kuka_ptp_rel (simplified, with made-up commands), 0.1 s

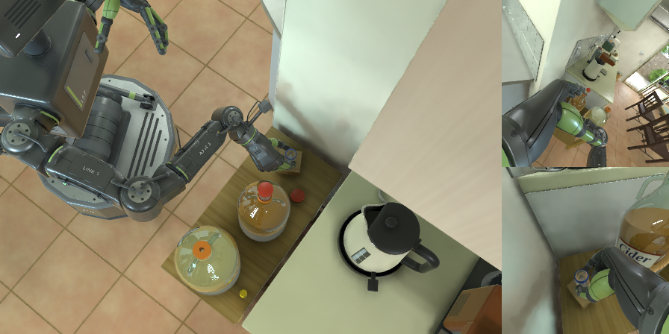R joints 90 19 -98 83 38 -78 145, 665 -65 80, 54 34 -77, 54 -84 0, 20, tips 15 23 124, 15 71 126, 6 44 74, -10 40 66, -21 39 59. L joints 125 16 -45 103 -101 97 -45, 322 -72 542, 19 -88 -43, -96 -25 10, 96, tips 15 12 123, 21 -106 124, 4 -106 125, -13 -107 122, -28 -104 102. Torso joints 43. Base. Camera 653 -532 1399, -6 30 -95, 98 20 0

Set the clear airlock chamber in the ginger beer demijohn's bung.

R: GRIP(13.3)
R: SET_thumb({thumb_x 0.1, thumb_y 1.7, thumb_z 0.0})
R: SET_index({index_x 0.0, index_y -1.8, index_z 0.1})
